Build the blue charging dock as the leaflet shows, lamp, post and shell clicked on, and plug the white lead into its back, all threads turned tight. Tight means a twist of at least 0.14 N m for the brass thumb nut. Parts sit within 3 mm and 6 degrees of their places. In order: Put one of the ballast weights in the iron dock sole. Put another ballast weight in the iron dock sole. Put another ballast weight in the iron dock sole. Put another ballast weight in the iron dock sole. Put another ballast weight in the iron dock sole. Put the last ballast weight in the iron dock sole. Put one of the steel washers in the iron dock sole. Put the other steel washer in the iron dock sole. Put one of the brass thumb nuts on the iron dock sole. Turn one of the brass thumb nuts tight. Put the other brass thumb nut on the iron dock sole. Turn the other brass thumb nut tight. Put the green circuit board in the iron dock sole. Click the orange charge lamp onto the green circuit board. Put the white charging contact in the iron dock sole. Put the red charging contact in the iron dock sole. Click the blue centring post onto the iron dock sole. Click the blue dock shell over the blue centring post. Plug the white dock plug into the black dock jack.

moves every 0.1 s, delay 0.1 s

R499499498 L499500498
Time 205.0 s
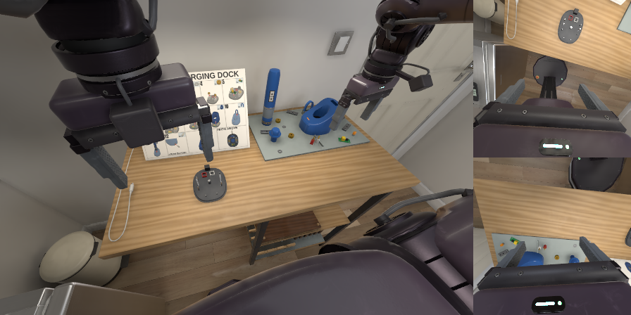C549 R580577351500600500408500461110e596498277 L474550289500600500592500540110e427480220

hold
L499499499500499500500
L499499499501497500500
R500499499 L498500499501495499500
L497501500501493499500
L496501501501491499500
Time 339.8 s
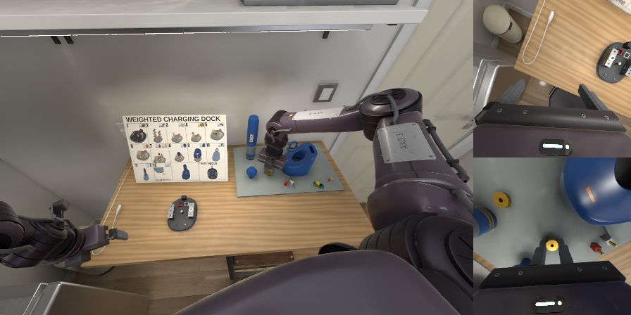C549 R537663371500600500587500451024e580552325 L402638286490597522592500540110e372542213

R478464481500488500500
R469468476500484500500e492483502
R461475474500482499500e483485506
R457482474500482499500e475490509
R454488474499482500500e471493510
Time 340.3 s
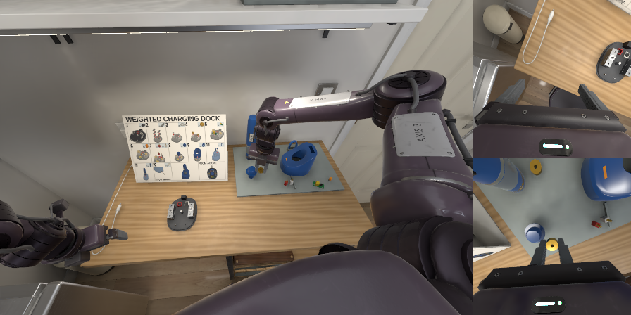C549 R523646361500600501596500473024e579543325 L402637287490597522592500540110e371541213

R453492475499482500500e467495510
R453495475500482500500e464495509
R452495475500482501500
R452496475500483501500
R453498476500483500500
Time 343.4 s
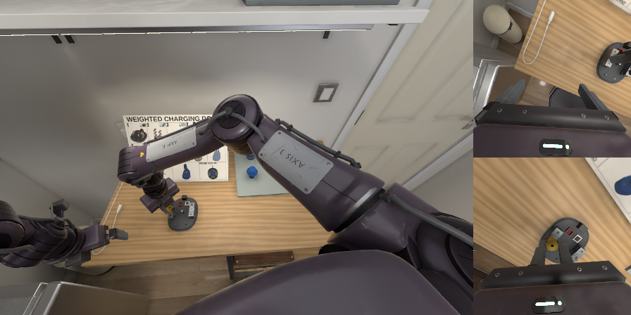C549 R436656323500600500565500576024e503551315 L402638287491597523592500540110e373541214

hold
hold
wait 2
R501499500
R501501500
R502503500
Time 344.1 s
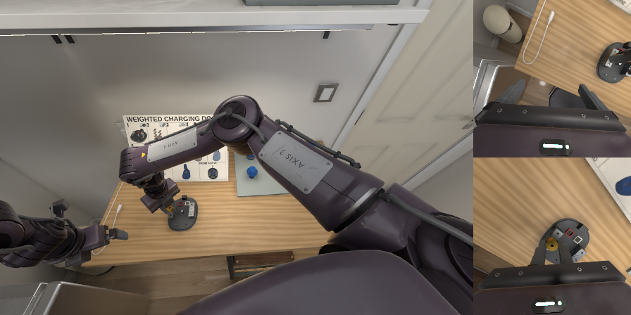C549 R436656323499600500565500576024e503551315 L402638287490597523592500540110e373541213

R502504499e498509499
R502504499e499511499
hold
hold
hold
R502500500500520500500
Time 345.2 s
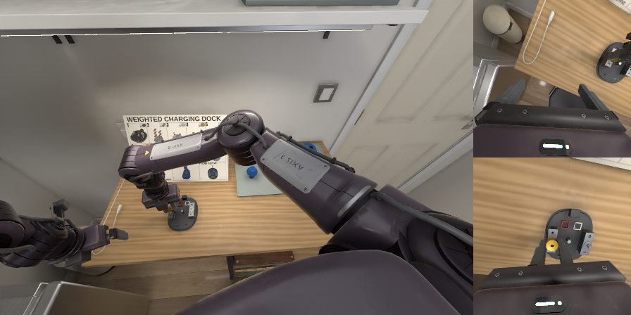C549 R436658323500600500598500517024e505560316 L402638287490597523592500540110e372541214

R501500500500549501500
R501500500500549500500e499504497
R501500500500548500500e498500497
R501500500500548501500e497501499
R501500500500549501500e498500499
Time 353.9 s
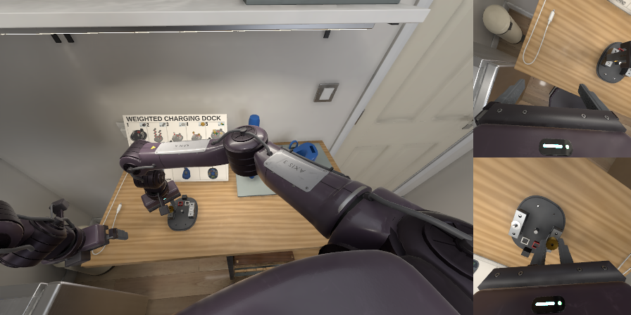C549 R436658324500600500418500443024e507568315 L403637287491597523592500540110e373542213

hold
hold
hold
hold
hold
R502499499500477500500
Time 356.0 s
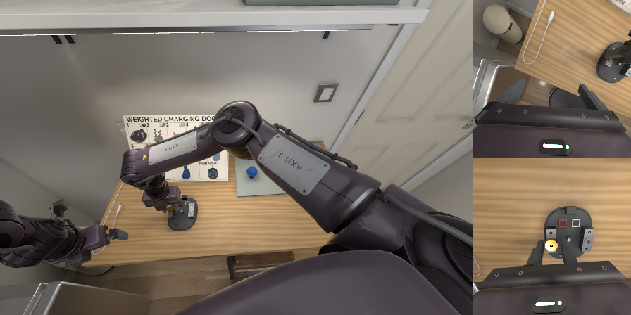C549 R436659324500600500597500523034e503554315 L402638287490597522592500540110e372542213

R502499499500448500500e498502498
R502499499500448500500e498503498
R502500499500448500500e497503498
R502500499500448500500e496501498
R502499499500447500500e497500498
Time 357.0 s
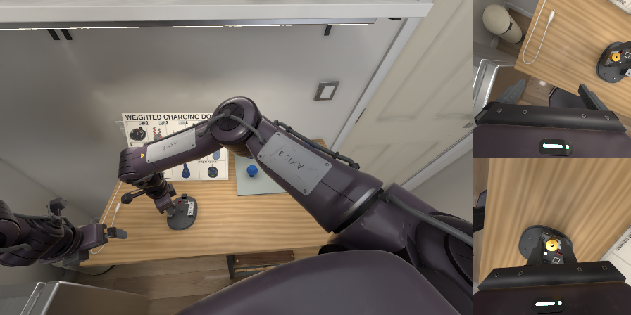C549 R436657323500600500438500578034e502552314 L402636287491597522592500540110e373541213

R502500499500470500500
R501498500500490500500
hold
R502500499500500500467
hold
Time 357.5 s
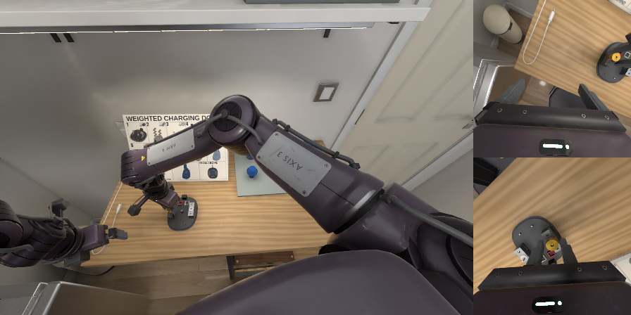C549 R436658323500600500409500542034e502551314 L402637287490597523592500540110e373541213

hold
hold
hold
hold
hold
hold
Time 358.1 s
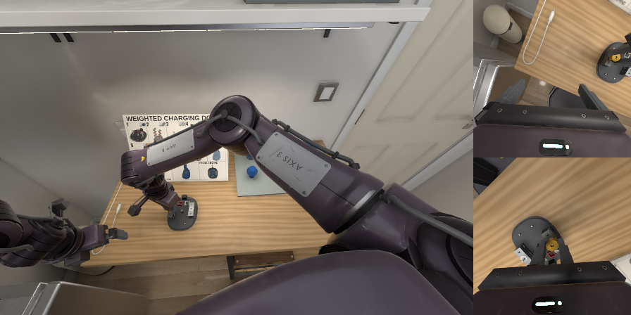C549 R436658323500600500409500542024e502551314 L402637287490597523592500540110e373541213

hold
hold
R502499499500523500500
R502499499500545500500
R502499499500551501500
R502499499500552501500
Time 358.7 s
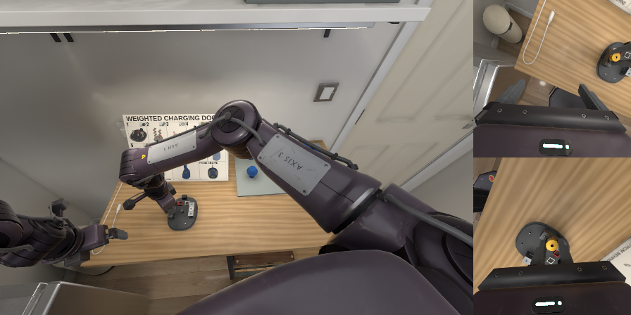C549 R436658323500600500435500576024e503553314 L402637287491597522592500540110e373541213

R502499499500553500500
R502499499500552500500
R502499499500552501500
R502499499500552501500
R502499499500552500500e498508496
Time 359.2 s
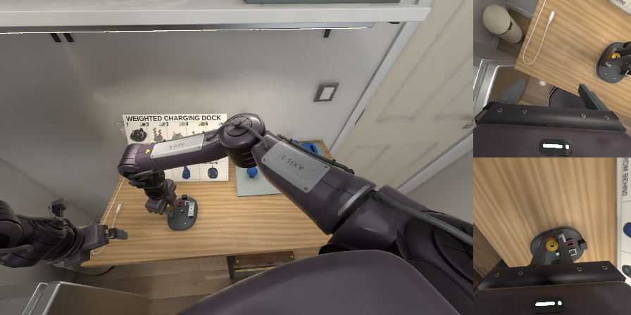C549 R436658323500600500530500595024e505561316 L402637287491597523592500540110e373541213

R502499499500552500500
R502499499500552501500e499502499
R502499499500552500500e498497498
R502499499500552500500e496500497
R502499499500552500500e499502497
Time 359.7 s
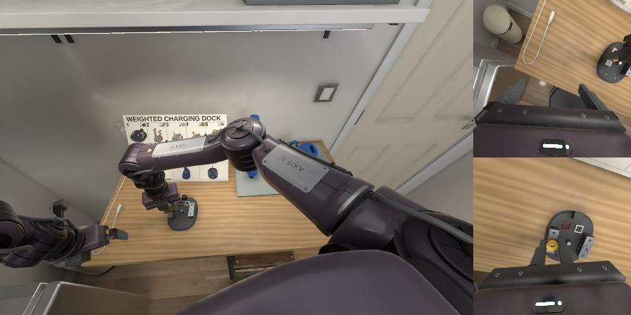C549 R436659323500600500597500526024e506564316 L402637287490597522592500540110e373541213

R502499499500552500500e498499497
R502499499500553500500e497500497
R502499499500553501500e498501499
R502499499500552501500e498500499
R502499499500552500500
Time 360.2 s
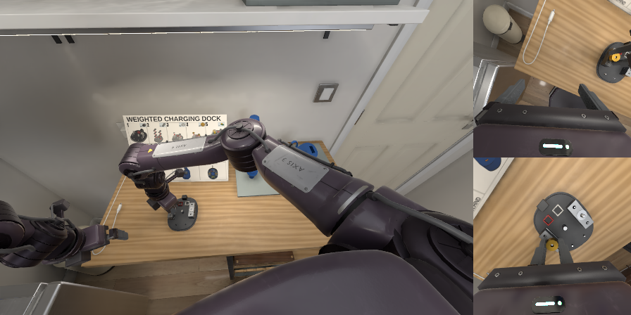C549 R436659323500600500573500432024e506564316 L402638287491597522592500540110e373541213

R502499499500552500500
R502499499500552501500
R502499499500552501500e499509498
R502499499500552500500
R502499499500552500500
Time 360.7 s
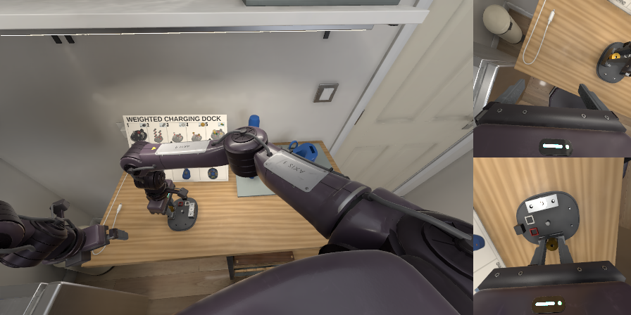C549 R436659323500600500482500402024e507569315 L402638287491597523592500540110e373541213

R502499499500552501500e498503499
R502499499500549501510
R502499499500530500500
R502499499500510500500
hold
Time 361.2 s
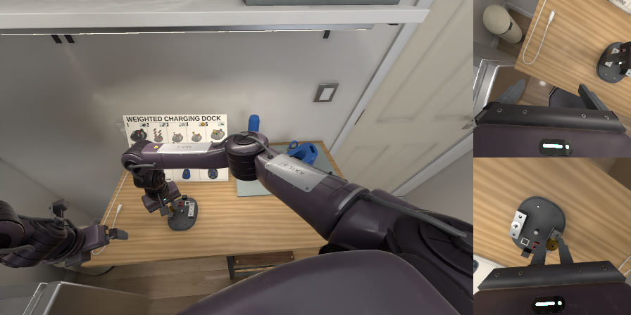C549 R436659323500600500419500442025e507572315 L402638287490597523592500540110e373541213

hold
hold
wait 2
R502499500500478500500
R502499499500456500500
R501499499500448500500
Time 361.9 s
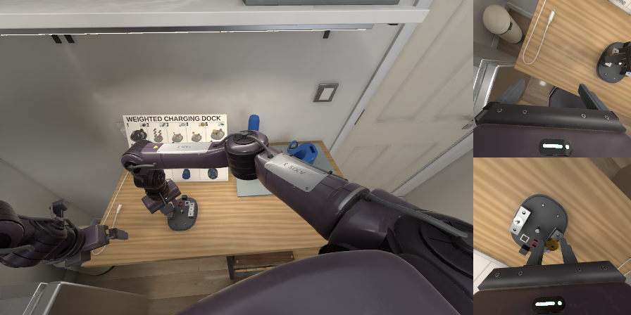C549 R436659324500600500434500425034e507571315 L402638287490597522592500540110e373541213

R501499499500448500500e496487499
R501498499500448501500e495481501
R502499499500447500500
R503499500501448500500e493484498
R502499500500448500500
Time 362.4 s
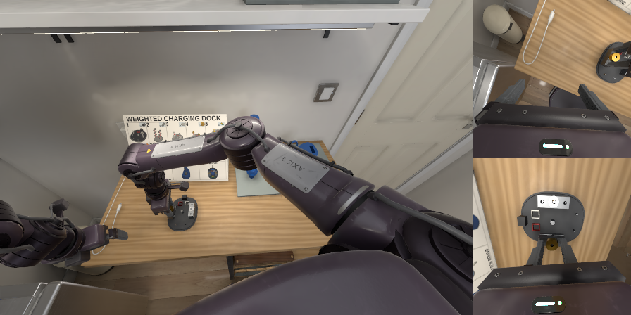C549 R436659323500600500529500404034e505563316 L402637287490597523592500540110e373541213

R502499499500448500500
R502499499500448500500
R502499499500448500500
R501499499500448500500
R502499499500448500500e495497497
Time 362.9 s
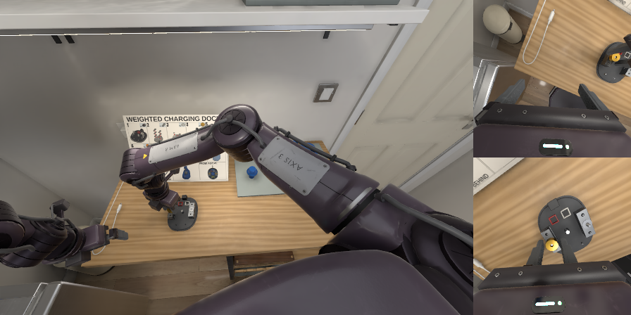C549 R436659323500600500596500473034e503556315 L402638287490597522592500540110e373541214

R502499499500448501500e499501500
R502499500500448501500e499501500
R502499500501448500500e497502498
R502499499500448500500e497502498
R501499499500448500500e498501497
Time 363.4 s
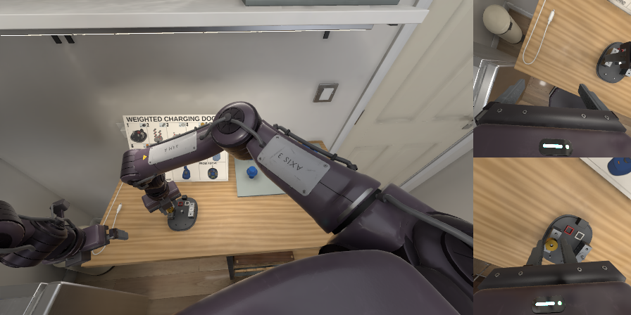C549 R436659323500600500575500567034e502554314 L402638287490597522592500540110e372541213

R501499499500447500500e497503498
R501499499500447500500e497501497
R502499499500448500500e497501498
R502499500500448500500e499501499
R502499500500448500500e499503499 Le500499503
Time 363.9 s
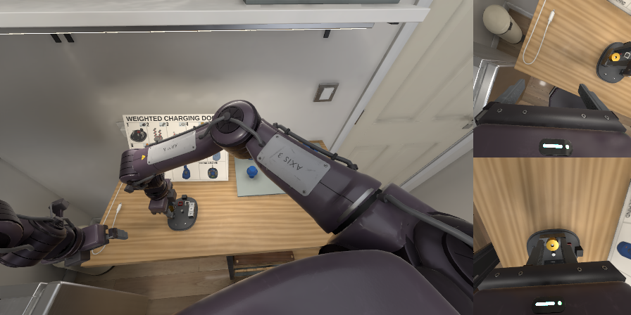C549 R436658323500600500483500599034e502553314 L402637287490597523592500540110e373541213

R502499499500448500500e499504498
R502499499500448500500
R502501499500451500500
R501498500500470501500
R502499499500490500500
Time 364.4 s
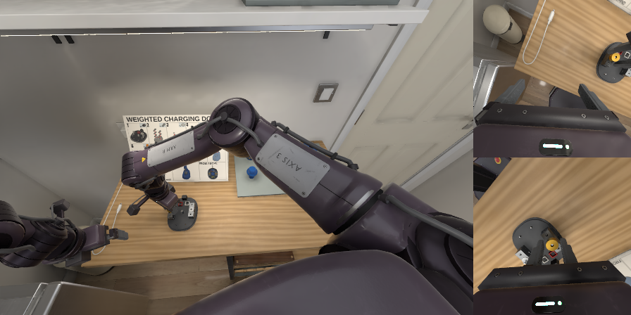C549 R436659324500600500410500545034e501552314 L402638287490597523592500540110e373541214

hold
R502499499500501500467
hold
hold
hold
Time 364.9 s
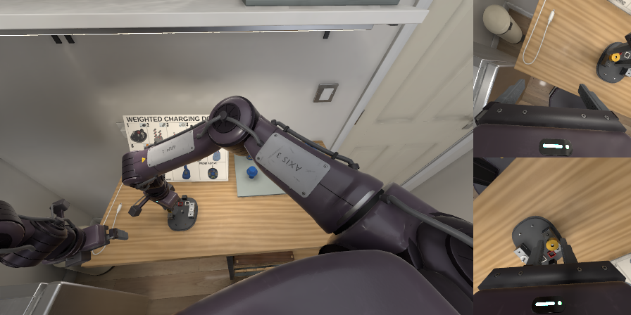C549 R436659323500600500409500542034e501551313 L402638287490597523592500540110e373541214

hold
hold
hold
hold
R502499499500522500500
R502499499500544500500
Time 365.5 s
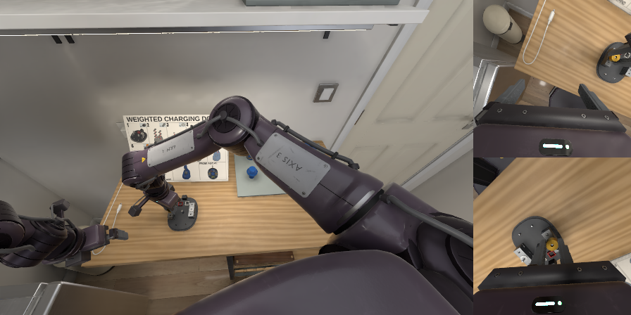C549 R436659323500600500411500546024e501551313 L402638287490597523592500540110e373541214

R502499499500551500500
R502499499500552501500
R502499499500553501500
R502499499500552500500
R502499499500552500500
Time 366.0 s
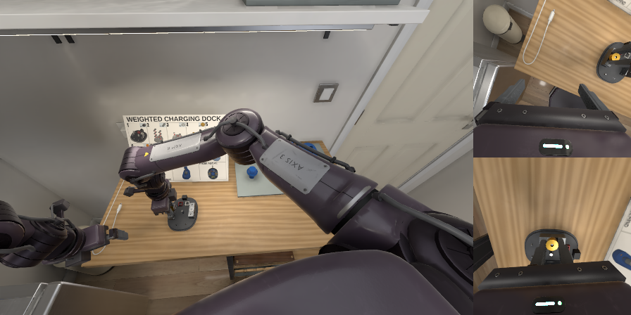C549 R436659323500600500490500600024e504559315 L402638287491597522592500540110e373541213

R502499499500552501500
R502499499500552501500
R502499499500552500500e499508497
R502499499500552500500
R502499499500552500500
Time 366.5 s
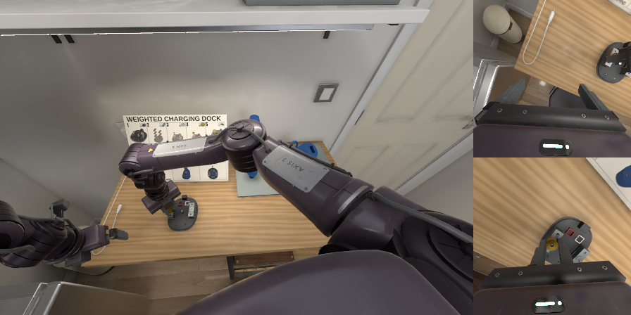C549 R436659323500600500578500562024e506565316 L402638287490597522592500540110e373541213

R502499499500552501500
R502499499500552501500
R502499499500552500500
R502499499500552501500e498503498
R502499499500553501500
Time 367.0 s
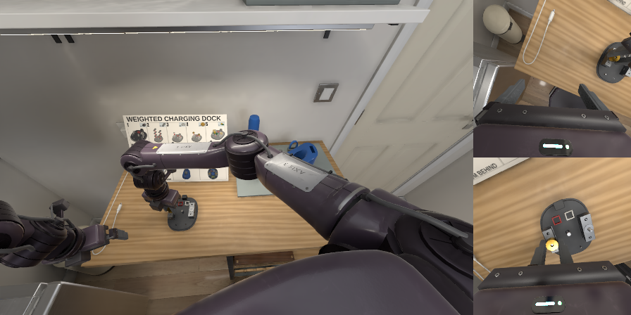C549 R436659323500600501594500467024e507571315 L402638287491597523592500540110e373541213

R502500499500553501500e496501498
R502499499500552501500
R502499499500552501500e497499499
R502499499500552500500
R502500499500552500500e497500497
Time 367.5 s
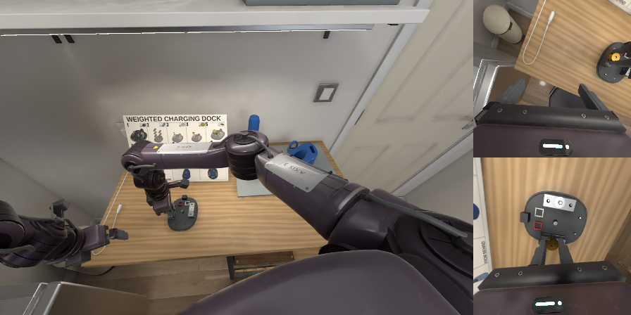C549 R436659323500600500522500403024e507571315 L402638287490597522592500540110e373541213

R502499499500552501500
R502500499500552501500e498500499
R502499499500552500500e497496498
R502499499500549500510
R502499499500530500500e498502497
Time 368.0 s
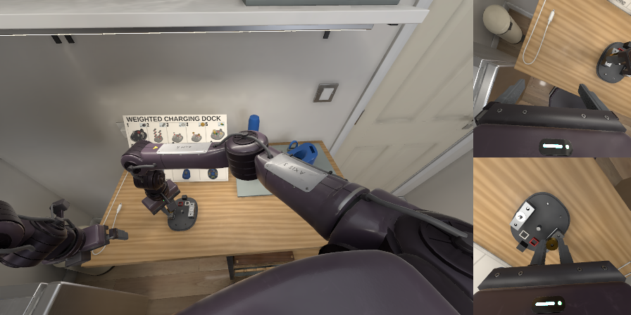C549 R436659323500600500430500428024e507571315 L402638287490597523592500540110e373541214

R502499499500510500500
hold
hold
hold
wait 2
R502499499500478501500
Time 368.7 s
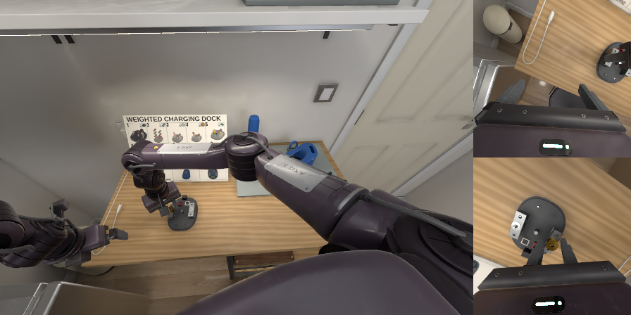C549 R436659323500600500419500442034e507572315 L402638287490597523592500540110e373541214

R502499499500456500500
R502499500500448500500
R501499499500448500500e494487499
R501499499500448500500
R502499499500448500500
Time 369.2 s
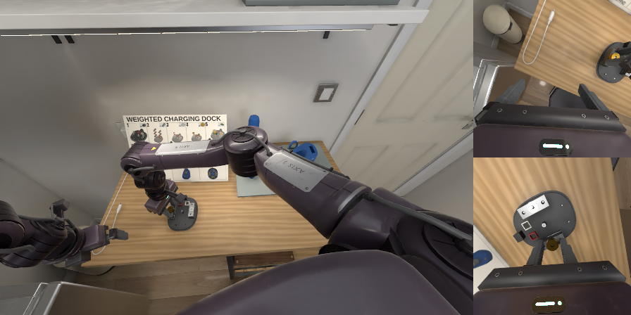C549 R436659323500600500479500402034e506568315 L402638287490597523592500540110e372541214

R502499499500448500500
R502499500500448500500
R502499499500448500500e494485497
R502499499500448500500
R502499499500448500500
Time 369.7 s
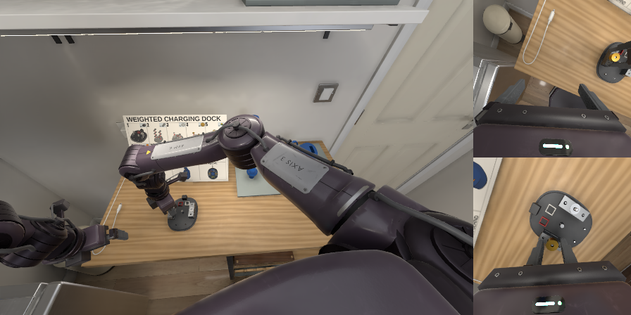C549 R436659323500600500571500430034e504561315 L402638287490597522592500540110e373541214

R501499499500448501500
R501499500500448501500
R502499500501448500500e494495497
R502499499501448500500e497501498
R502499498500448500500e497502499
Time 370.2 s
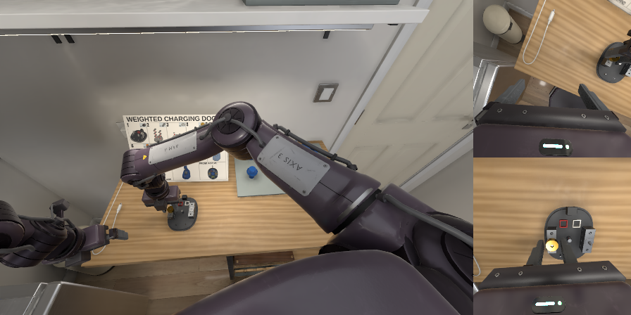C549 R436659324500600500597500523034e502554314 L402638287490597522592500540110e373541214

R502499499500448500500e498501498
R502499499500447500500e498501498
R502499500500448500500e497500498
R501499500500448500500e498502497
R501499499500448500500e497504498
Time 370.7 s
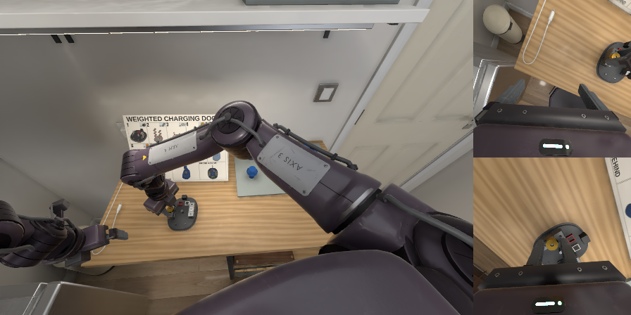C549 R436659323500600500533500595034e502554314 L402637287490597522592500540110e373541214

R502500499500448500500e497504499
R502499499500448500500e497500498
R502499499500447500500e497503499
R501499499500447500500
R502499500500452500500
